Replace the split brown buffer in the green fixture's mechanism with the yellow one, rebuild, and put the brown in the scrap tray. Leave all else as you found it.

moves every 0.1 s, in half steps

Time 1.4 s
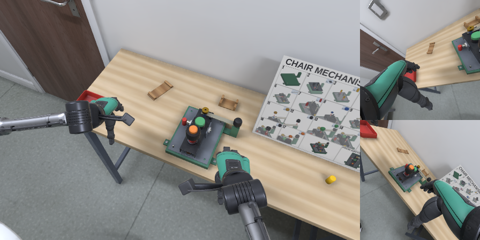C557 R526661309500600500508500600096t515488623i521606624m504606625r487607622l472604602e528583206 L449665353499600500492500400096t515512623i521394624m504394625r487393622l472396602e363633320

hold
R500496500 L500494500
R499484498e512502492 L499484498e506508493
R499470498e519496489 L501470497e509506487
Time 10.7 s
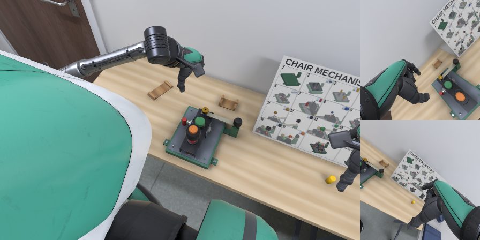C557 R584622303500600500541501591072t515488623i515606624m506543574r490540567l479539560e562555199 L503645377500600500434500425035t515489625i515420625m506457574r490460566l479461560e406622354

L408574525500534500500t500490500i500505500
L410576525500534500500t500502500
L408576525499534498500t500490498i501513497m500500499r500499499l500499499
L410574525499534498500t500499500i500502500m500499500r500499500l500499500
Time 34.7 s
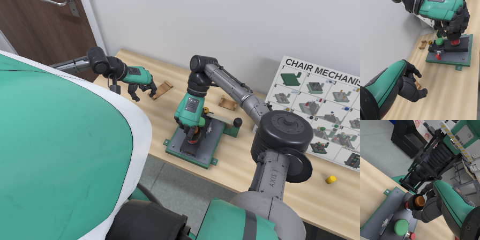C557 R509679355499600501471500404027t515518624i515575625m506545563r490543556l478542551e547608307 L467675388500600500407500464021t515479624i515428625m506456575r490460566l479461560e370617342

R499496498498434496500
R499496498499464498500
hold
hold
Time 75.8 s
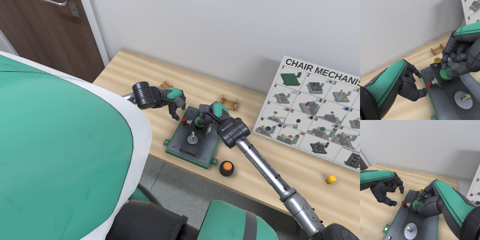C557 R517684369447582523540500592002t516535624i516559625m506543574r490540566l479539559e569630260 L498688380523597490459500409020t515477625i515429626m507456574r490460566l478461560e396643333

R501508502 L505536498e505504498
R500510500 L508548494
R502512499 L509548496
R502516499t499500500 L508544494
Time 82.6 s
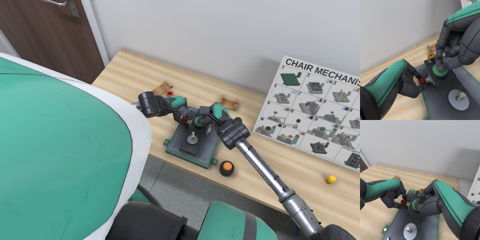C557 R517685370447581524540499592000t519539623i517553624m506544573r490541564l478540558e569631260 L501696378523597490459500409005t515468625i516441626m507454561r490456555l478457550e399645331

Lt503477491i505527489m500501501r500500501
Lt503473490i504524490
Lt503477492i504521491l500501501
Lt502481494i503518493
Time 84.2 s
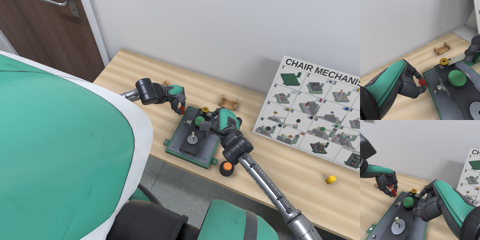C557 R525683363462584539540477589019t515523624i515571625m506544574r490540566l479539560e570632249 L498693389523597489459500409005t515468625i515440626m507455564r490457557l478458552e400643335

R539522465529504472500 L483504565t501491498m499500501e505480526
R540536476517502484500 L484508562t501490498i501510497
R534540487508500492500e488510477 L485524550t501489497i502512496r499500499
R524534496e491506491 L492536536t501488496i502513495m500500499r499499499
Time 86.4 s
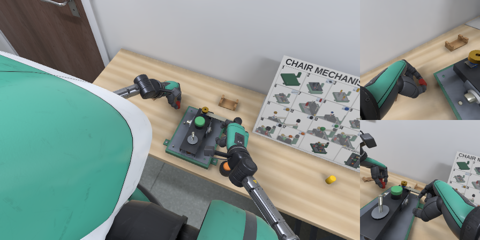C557 R533691359472583548537463585020t515523624i515571625m506544574r490540566l479539560e565636238 L495705402524597490459500409005t516468625i516440626m506455564r490458557l479458552e404640338

L500498500t501488497i502511497
hold
Lm500500499r500499499l500500499
hold
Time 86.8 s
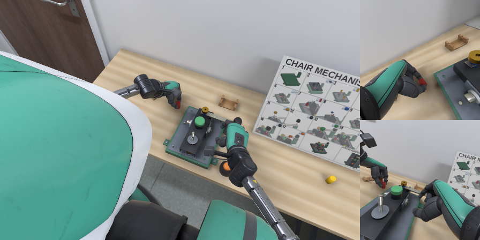C557 R533691359472583548537463585020t515523624i515571625m506544574r490540566l479539560e565636238 L495705402523597489459500409005t516468625i516440626m506455564r490458557l479458552e404640338

hold
hold
Lt500491497i501509497
Lm500500501l500500501
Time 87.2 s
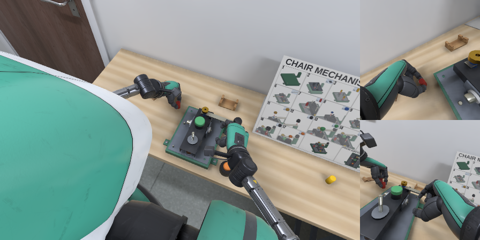C557 R533691359472583548537463585020t515523624i515571625m506544574r490540566l479539560e565636238 L495704402523597490459500409005t516468625i516440626m506455563r490457557l478458551e404640338

Lr500501501
hold
hold
Lt501496499i501505499
Lt500501500i500501500r500499499
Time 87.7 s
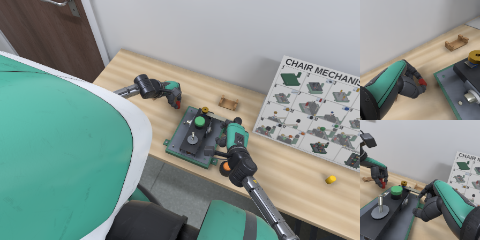C557 R533691359472583548537463585020t515523624i515571625m506544574r490540566l479539560e565636238 L495704402523597490459500409006t515468625i516440626m506455564r490458558l478458552e404640338

Li500499500
Lt500501500i500498500
Lt500502500i500498500
Lt500503500i499497500
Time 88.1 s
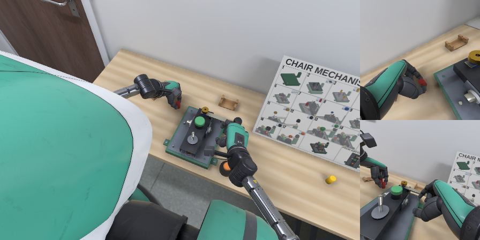C557 R533691359472583548537463585020t515523624i515571625m506544574r490540566l479539560e565636238 L495704402523597490459500409009t515470625i516438626m506455564r490457557l478458552e404640338

Lt500508500i499492499m500500502r500502503l500500502
Li499491499m500501506r500501504l501503503
Li500493499m500501506r500500504l501502504
Li500497500m500499504r500500504l500500502
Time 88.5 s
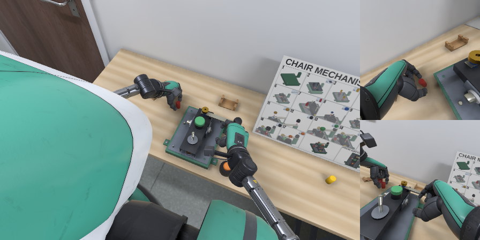C557 R533691359472583548537463585020t515523624i515571625m506544574r490540566l479539560e565636238 L495705402523597490459500409020t515478625i515429625m506456569r490458561l479461555e404640338

Lm500500502l500500502
Lm500500502l500500502
L498492501r500500502
L496476502m500500502l500500502
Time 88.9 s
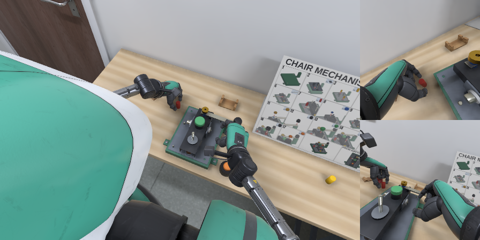C557 R533691359472583548537463585020t515523624i515571625m506544574r490540566l479539560e565636238 L495704402523597490459500409021t515478625i515428626m506456572r490458564l478460557e404640338

L496460495t500499500i500501500
L500446485m500500502r500501501
L509450461500498500500l501500501
L520462432
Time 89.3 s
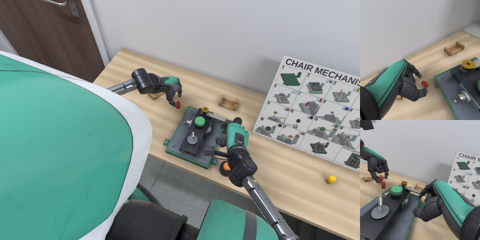C557 R533691359472583548537463585020t515523624i515571625m506544574r490540566l479539560e565636238 L495694399524597490460500408020t515477625i515428626m507456574r490459565l478461559e400640338

L529474413498498501500r500501501
L531478412498498501500
L526482425498498501500
L519488444
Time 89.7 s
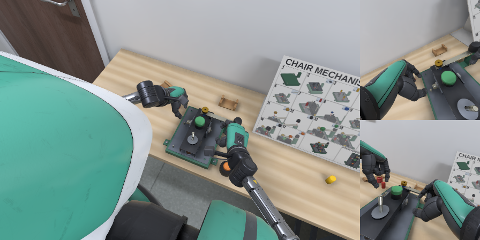C557 R533691359472583548537463585020t515523624i515571625m506544574r490540566l479539560e565636238 L501690381524597490462500408020t515477625i515429626m507456574r490460566l479461559e399644333

L511492466e501502497
hold
hold
L500500500
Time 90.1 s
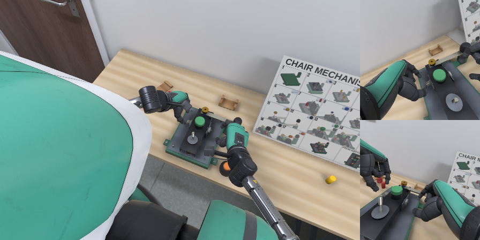C557 R533691359472583548537463585020t515523624i515571625m506544574r490540566l479539560e565636238 L502689377523597490462499408020t515477625i515429626m507456574r490460566l479461559e400644333

hold
hold
L502510499
L505522498
L508534499
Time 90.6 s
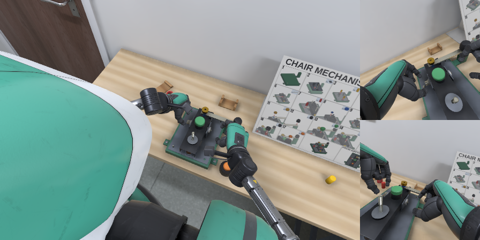C557 R533691359472583548537463585020t515523624i515571625m506544574r490540566l479539560e565636238 L503692377523597490462499408020t515477625i515429626m507456574r490460566l479461559e400644332

L510538498
L507536497
L505526498
L504514498
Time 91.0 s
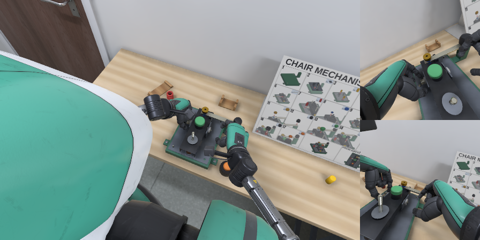C557 R533691359472583548537463585020t515523624i515571625m506544574r490540566l479539560e565636238 L504698376523597489462499408020t515477625i515429626m507456574r490460566l479461559e403646331

hold
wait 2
Lt500494500i500506500
hold
Lt500494500i500506500
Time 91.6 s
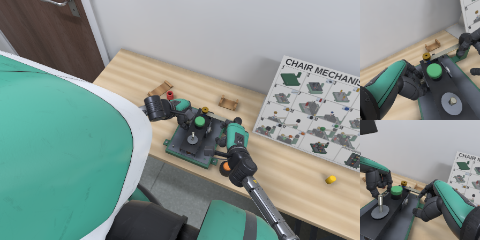C557 R533691359472583548537463585020t515523624i515571625m506544574r490540566l479539560e565636238 L504699376523597490462499408013t515473625i515433626m507456574r490460566l479461559e403646330

Lt500495500i500506500
Lt500495500i501506500
Lt500495500i501507500
Lt500495500i501507500
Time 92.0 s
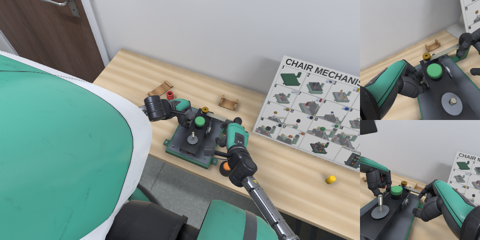C557 R533691359472583548537463585020t515523624i515571625m506544574r490540566l479539560e565636238 L504699376523597490462499408005t515467625i516439626m507456574r490460566l479461559e403646330

Lt500495499i500502499
Lt500494498i501508497m500500499r500500499
Lt501488496i502515495m500500497r500500497l500500497
Lt501483494i503520493
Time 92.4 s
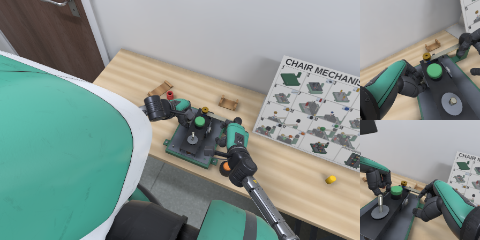C557 R533691359472583548537463585020t515523624i515571625m506544574r490540566l479539560e565636238 L504699376523597490462499408003t515466624i515440626m507456573r490460565l479461559e403646330

Lm500500497r500500497
Lt501482494m500500497r500500497l501500498
Lm500500497r500500497l501499498
Lm500500497r500500497l501499498
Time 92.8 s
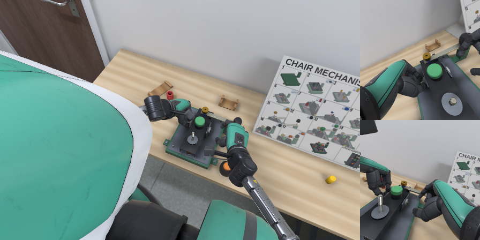C557 R533691359472583548537463585020t515523624i515571625m506544574r490540566l479539560e565636238 L504699376523597490462499408002t515465624i516441626m507456568r491460560l479460555e403646330

Lm500500497r500500497l500500498
hold
Lm500500497r500499498l500500498
hold
Lm500500497r499499498l500499498
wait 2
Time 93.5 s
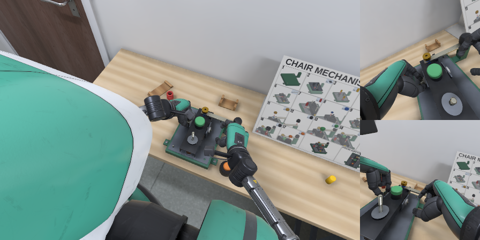C557 R533691359472583548537463585020t515523624i515571625m506544574r490540566l479539560e565636238 L504699376523597490462499408002t515465624i516441626m507456564r490459557l479459551e403646330

R496508506t500506500i500495500 L493498503m500499499r500498499l500499499
R492516512i500490500 L487498506501500502500
R490522517i500495500 L484500507
R488522518t500504500i500495500 L484500507501500502500
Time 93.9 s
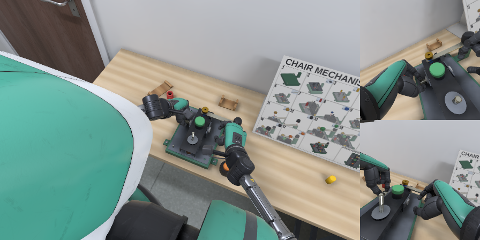C557 R532694361472583548537463585011t515528624i515564626m506544574r490540566l479539560e563639240 L502699377523597490462499408002t515465624i516441626m507455563r490458556l478458551e401646331

R490522517t500504500i500497500 L484500507
R489520516t500504500 L483500505501500502500
R488516512t500503499i501496499r500500499 L483500505
R488510508t500508497i501491497m500500498r500500498l500500498 L485500506501500502500
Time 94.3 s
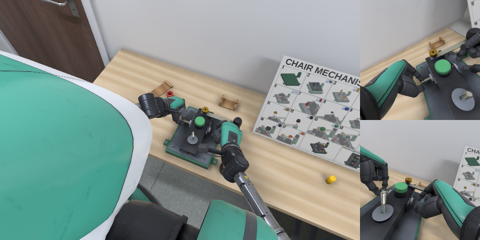C557 R530698365472583548537463585005t515533624i516560625m506544574r490540566l479539560e559642243 L499699379522597491462500408002t515465624i516441626m507455563r490457556l478458551e399645331

R495506502t500501500i500501500m500500501r500499500l501500500 L491500504
Ri500503501m500500501r500500501l500500501
Ri499505502l500500501
R500498500
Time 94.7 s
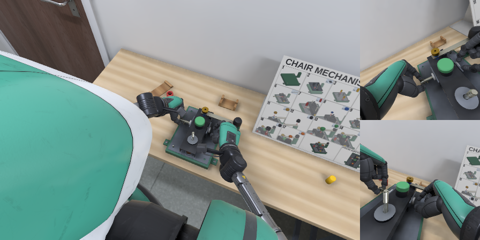C557 R529699365472583548537463585004t515533624i515561626m507544574r490540566l479539560e558643244 L498699379521597491462500408002t515465624i516441626m507455563r490457556l478458551e398645331

Rt500499500
L500498500501500502500
L498492501502500504500
L498486501502500505500
L502490499
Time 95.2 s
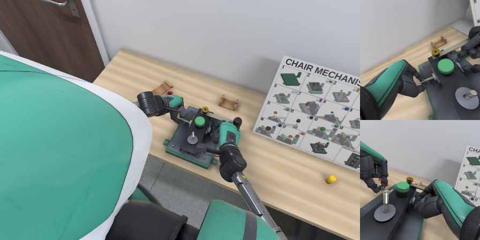C557 R529699365472583548537463585005t515533624i515561626m507544574r490540566l479539560e558643244 L497697379518598492462500408002t515465624i516441626m507455563r490457556l478458551e398645331

L507496497
L509500496
L509500496
L511500495
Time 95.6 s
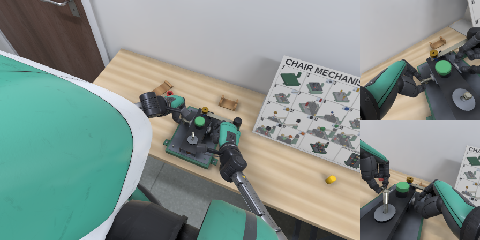C557 R529699365472583548537463585005t515533624i515561626m507544574r490540566l479539560e558643244 L499697379518598492462500408002t515465624i516441626m507455563r490457556l478458551e400645331

L511500495
hold
hold
hold
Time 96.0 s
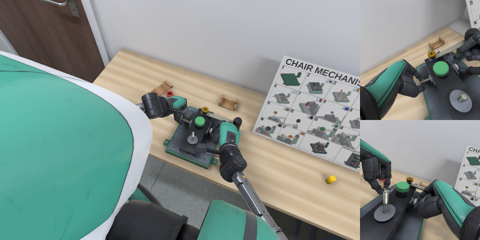C557 R529699365472583548537463585005t515533624i515561626m507544574r490540566l479539560e558643244 L500697378518598492462500408002t515465624i516441626m507455563r490457556l478458551e401645331

hold
hold
Rt500495500i500505499 L491504504498500496500
Rt500491500i500509499 L480508509496500491500
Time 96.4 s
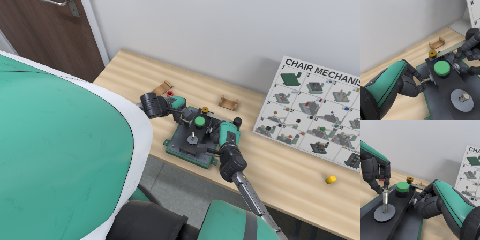C557 R529699365472583548537463585008t515530624i515563625m507544574r490540566l479539560e558643244 L499698379520598491462500408002t515465624i516441626m507455563r490457556l478458551e400645331

L474506510493500484500
L475500509491500480500
L478496510494500485500
L478496510e476488506
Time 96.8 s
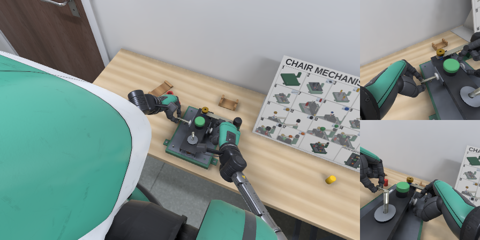C557 R529699365472583548537463585018t515524624i515570625m507544574r490540566l479539560e558643244 L495698381530594487462499408002t515465624i516441626m507455563r490457556l478458551e393644330

L480498509
L480498509
L478498510
R498500501 L480498509
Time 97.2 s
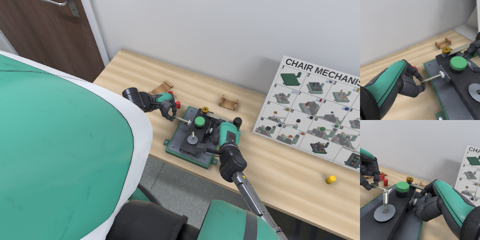C557 R529699365472583548537463585018t515524624i515570625m507544574r490540566l479539560e558643244 L490698383530594487462499408002t515465624i516441626m507455563r490457556l478458551e389642331

R490500502 L487498506
R485500505 Lt503483494
R488500503
R496500502
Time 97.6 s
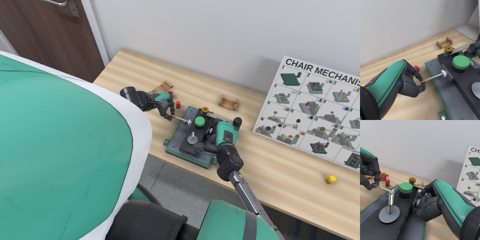C557 R527699366472583548537463585018t515524624i515570625m507544574r490540566l479539560e557644245 L489698383530594487462499408002t515465624i516441626m507455563r490457556l478458551e388641331

hold
hold
L507504497505500511500
L515506494509500520500
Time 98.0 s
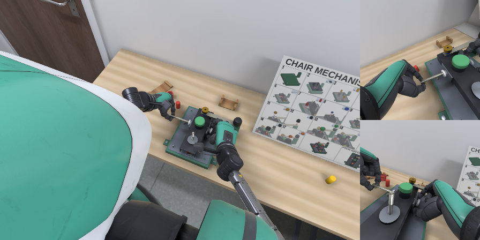C557 R527699366472583548537463585018t515524624i515570625m507544574r490540566l479539560e557644245 L490698383526596489462499408002t516465624i516441626m507455563r490457556l478458551e389642331

L522504490507500516500
L526500489
L527500488
L523500488499500498500
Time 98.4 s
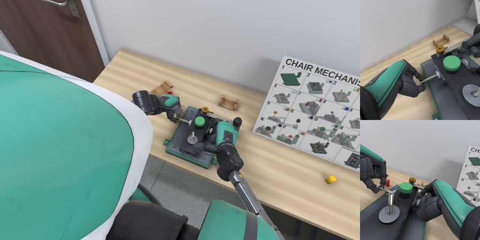C557 R527699366472583548537463585018t515524624i515570625m507544574r490540566l479539560e557644245 L495699381521597491462499408002t516465624i516441626m507455563r490457556l478458551e396644331

L512496492495500489500
L496494502492500482500
L485494506494500485500
L480494509
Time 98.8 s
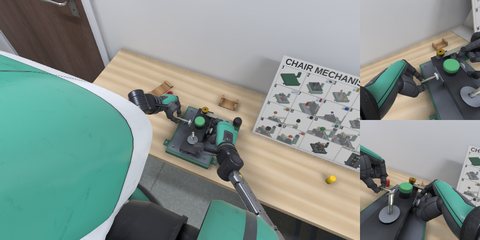C557 R527699366472583548537463585018t515524624i515570625m507544574r490540566l479539560e557644245 L495698381530595487462499408002t516465624i516441626m507455563r490457556l478458551e393644330

L480496509499500498500
L480498509
L480498509
L480496509
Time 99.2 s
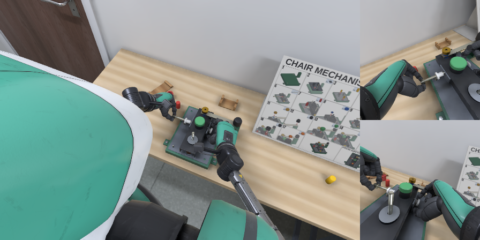C557 R527699366472583548537463585018t515524624i515570625m507544574r490540566l479539560e557644245 L490697383530594486462499408002t516465624i516441626m507455563r490457556l478458551e390642331

hold
hold
L500500500
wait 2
Rt500502500i500499500 Lt501483494
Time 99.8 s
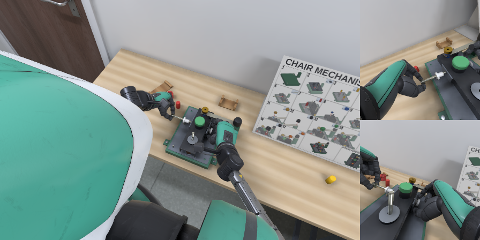C557 R527699366472583548537463585018t515524624i515570625m507544574r490540566l479539560e557644245 L489697383530594486462499408002t516465624i516441626m507455563r490457556l478458551e389642331

Rt500504500i500497500
Rt500504500
Rt500504500i500497500
Rt500503500i500497500
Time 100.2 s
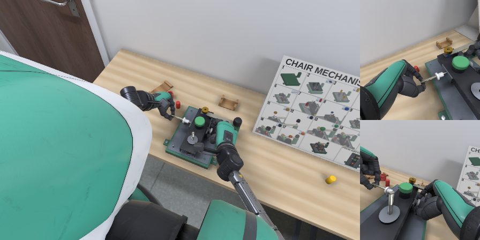C557 R527699366472583548537463585012t515528624i516567625m507544574r490540566l479539560e557644245 L489697383530594486462499408002t515465624i516441626m507455563r490457556l478458551e389642331

Rt500503500
Rt500503500i500497500
Rt500503500i500497500
Rt500499500i500499500
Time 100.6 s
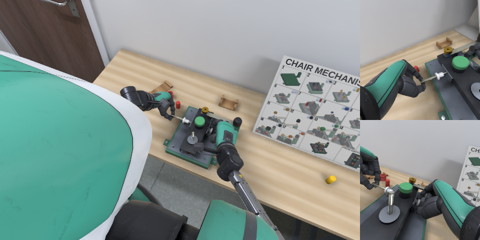C557 R527699366472583548537463585008t515531624i516565625m507544574r490540566l479539560e557644245 L489697383530594486462499408002t515465624i516441626m507455563r490457556l478458551e389642331

Rt500503499i500497499m500500499r500500499
Rt501507498i501493498m500500497r500500497l500500498
Rt501511497i501490497l501500497
Rm500500497r500500497
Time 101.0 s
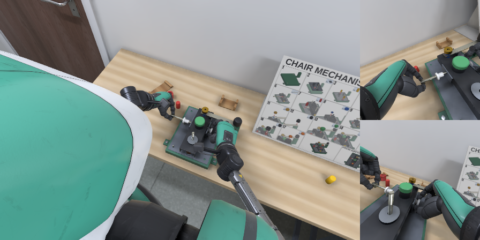C557 R527699366472583548537463585007t515532624i516563625m507544572r490540564l479539557e557644245 L489697383530594486462499408002t515465624i516441626m507455563r490457556l478458551e389642331

Rm500500497r500500497l501501497
Rm500500497r500500497
Rm500500497r500500497l500500498
Rm500500497r500500497l500500498
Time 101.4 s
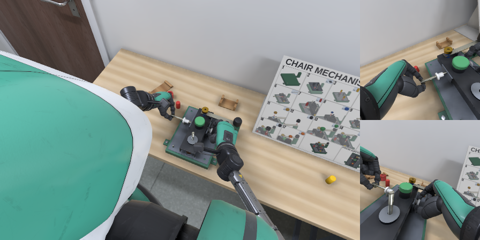C557 R527699366472583548537463585007t515532624i515563625m507544568r491540560l479540555e557644245 L489697383530594486462499408002t515465624i516441626m507455563r490457556l478458551e389642331

R502500499 L498498501
R507500497m500500497r500501497l500501498 L487500506
R516502493 L476500511e480488504
R520502491m500500497l500501498 L465498515e472482506
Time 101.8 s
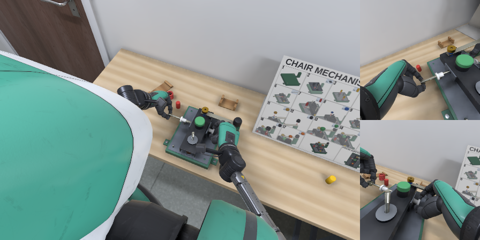C557 R529699365472583548537463585007t515532624i515563625m507544565r491541557l479541552e558643244 L486697385530594486462499408002t515465624i516441626m507455563r490457556l478458551e387641331

R523500488m500501498r499501499 L456496519e468480506
R528496479 L443492525e458474503
R535492471497500499500 L431492531e451468504
R536492469487498495500r500502499l500501500 L419496538499500498500e449460503
